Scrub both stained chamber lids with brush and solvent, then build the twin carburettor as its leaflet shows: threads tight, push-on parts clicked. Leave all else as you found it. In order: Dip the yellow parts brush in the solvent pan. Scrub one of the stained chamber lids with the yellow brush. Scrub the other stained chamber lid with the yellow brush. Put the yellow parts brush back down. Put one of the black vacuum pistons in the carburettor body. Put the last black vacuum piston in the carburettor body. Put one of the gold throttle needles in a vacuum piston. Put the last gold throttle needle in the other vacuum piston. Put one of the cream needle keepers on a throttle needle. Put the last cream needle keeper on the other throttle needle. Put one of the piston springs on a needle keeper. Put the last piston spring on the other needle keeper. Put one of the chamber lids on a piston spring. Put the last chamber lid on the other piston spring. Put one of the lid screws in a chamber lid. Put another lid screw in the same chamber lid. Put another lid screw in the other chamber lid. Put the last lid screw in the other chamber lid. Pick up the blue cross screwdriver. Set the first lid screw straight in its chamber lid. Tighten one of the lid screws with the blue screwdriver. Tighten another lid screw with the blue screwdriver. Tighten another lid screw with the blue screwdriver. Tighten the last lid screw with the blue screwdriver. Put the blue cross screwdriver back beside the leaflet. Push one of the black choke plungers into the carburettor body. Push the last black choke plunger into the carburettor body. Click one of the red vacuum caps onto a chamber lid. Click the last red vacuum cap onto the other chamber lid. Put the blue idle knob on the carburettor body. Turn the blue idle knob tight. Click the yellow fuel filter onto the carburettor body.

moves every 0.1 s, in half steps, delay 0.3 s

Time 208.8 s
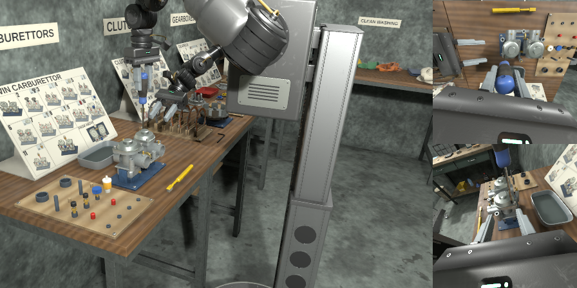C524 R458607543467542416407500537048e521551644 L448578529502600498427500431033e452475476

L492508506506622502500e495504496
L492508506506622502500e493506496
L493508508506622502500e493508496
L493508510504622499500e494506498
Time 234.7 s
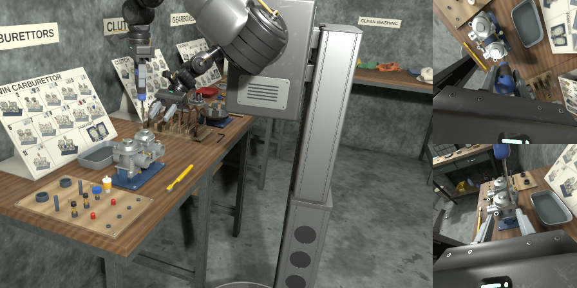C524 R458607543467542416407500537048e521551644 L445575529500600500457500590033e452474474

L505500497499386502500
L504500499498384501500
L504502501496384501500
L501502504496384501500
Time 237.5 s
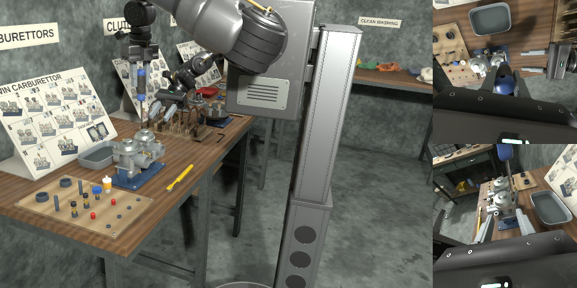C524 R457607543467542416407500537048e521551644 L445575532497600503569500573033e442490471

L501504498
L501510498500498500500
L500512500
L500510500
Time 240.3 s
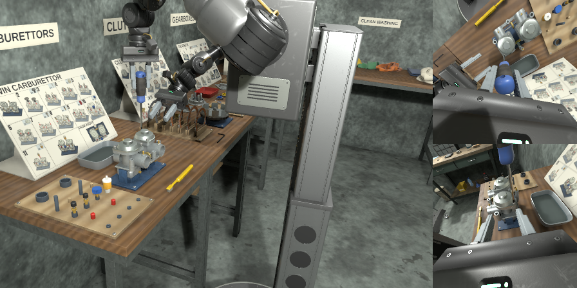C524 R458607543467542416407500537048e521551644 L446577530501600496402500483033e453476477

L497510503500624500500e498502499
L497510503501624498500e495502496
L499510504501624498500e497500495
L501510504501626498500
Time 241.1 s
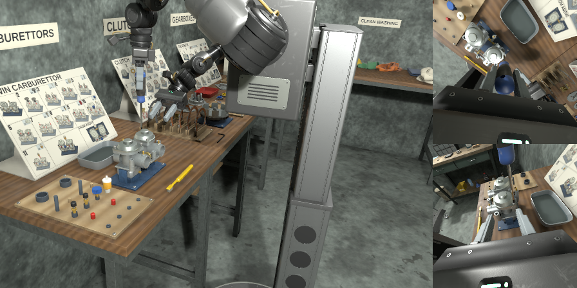C524 R458607543467542416407500537048e521551644 L445577531495600500504500600033e455473477

hold
L500500500499486498500
L498494499501468498500
L499492498501434498500
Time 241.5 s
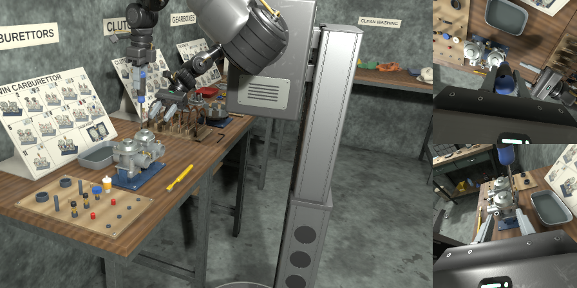C524 R458607543467542416407500537048e521551644 L445577531495600501526500597033e456472477

L501494496500402500500
L502498494500386500500
L501498496500382500500
L501500498500384500500
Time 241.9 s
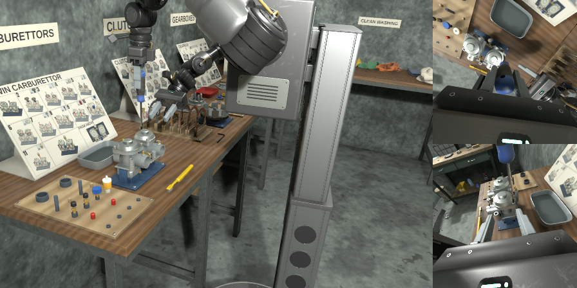C524 R457607543467542416407500537048e521551644 L445576531496600500492500600033e454474476

L502500499500384500500
L503500497500382500500
L503500497500382500500
L505500497500384500500
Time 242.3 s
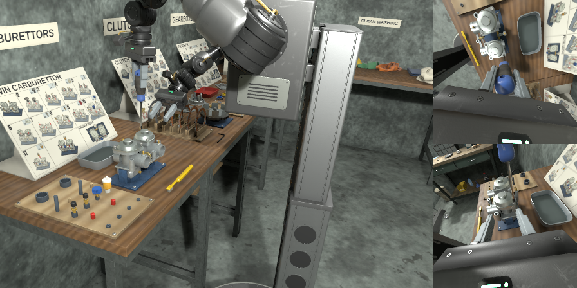C524 R457607543467542416407500537048e521551644 L445576530497600497420500560033e449480475

L504500499500382500500e483524493
L504500501500382500500
L504500501500384500500e492512493
L504500501500382500500
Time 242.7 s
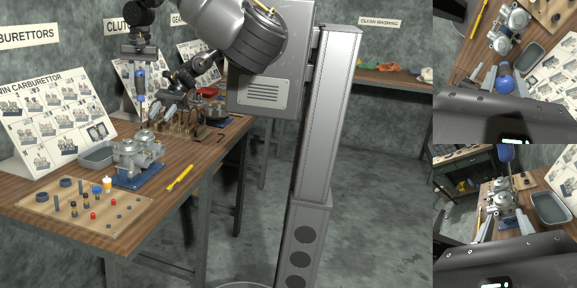C524 R458607543467542416407500537048e521551644 L446576530501600496402500478033e445486474

L504498501500382500500e495500490
L501500502500382500500
L501500502500382500500e495502494
L501500502501384498500e494504492
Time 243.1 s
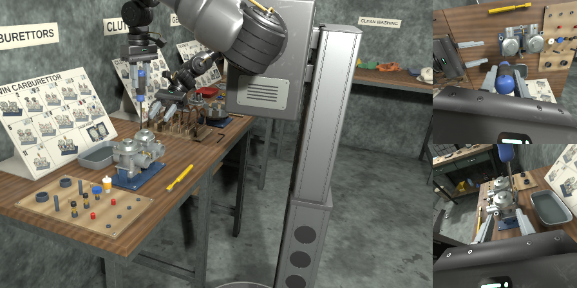C524 R458607543467542416407500537048e521551644 L446576531504600498453500412033e443488472

L499498504500384500500e494504492
L499500504500382500500e496502493
L499500502500382500500
L498498501500384500500e499498496
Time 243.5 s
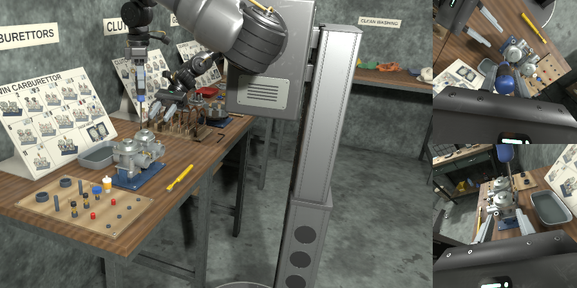C524 R457607543467542416407500537048e521551644 L447576531504600502535500406033e442489470

L498500501501392498500
L499504502501430498500e499502502
L500508500
L501508498
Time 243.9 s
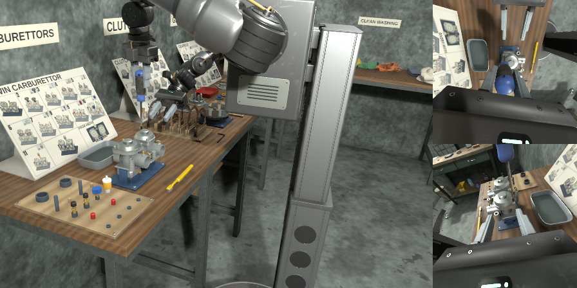C524 R457607543467542416407500537048e521551644 L446576532501600504594500465033e441490469

L501508498
L502508499
L502508499498500499500
hold
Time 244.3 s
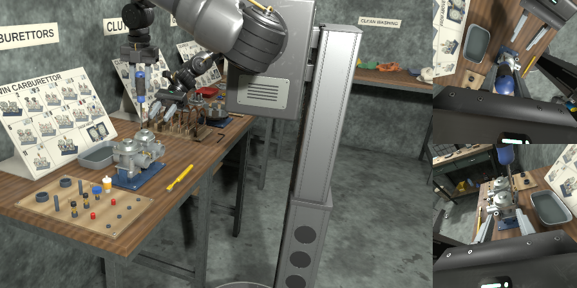C524 R458607543467542416407500537048e521551644 L446577532501600505599500485033e441490469

hold
L501508498498550499500
L503508497498598499500
L503510497500620500500
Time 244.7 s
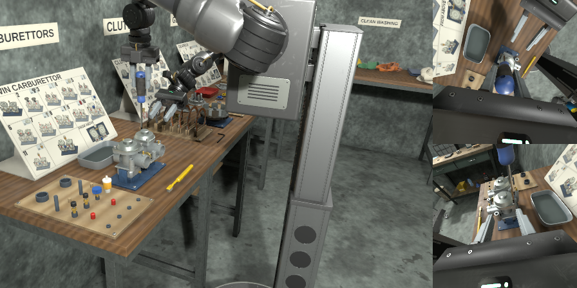C524 R458607543467542416407500537048e521551644 L446577532500600505599500486033e441490470

L503510497500622500500e516478511
L501510496498622499500e521474514
L501510496498622499500e520478516
L499510496500622500500e522476517
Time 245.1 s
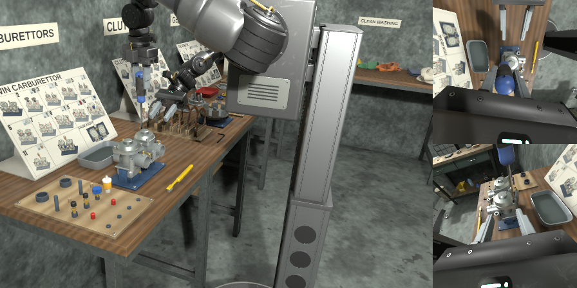C524 R458607543467542416407500537048e521551644 L447577532503600504569501427033e443486471

L499510496500622500500
L497510495500622500500
L497510495499622502500
L497510497500622500500
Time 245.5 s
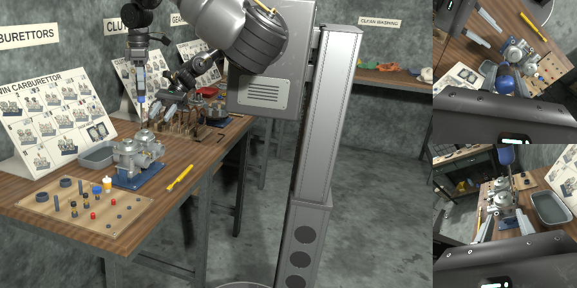C524 R458607543467542416407500537048e521551644 L447577531505600500489500401033e448480474

L496508499500624500500e513494514
L496508499500622500500e504504509
L494510500500624500500e497508503
L494510500502622501500e498506501
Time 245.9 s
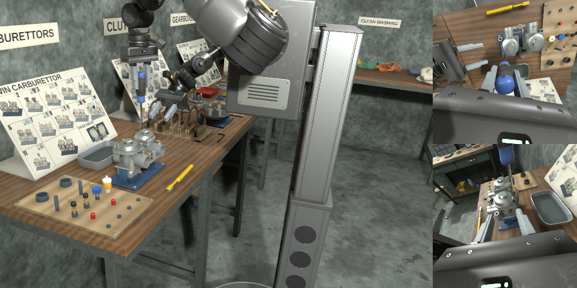C524 R458607543467542416407500537048e521551644 L446577530503600496416500445033e453476477

L496510501502624501500e499502502
L495510503500624500500e498502499
L496508505500624500500
L496508505501624498500e495504496
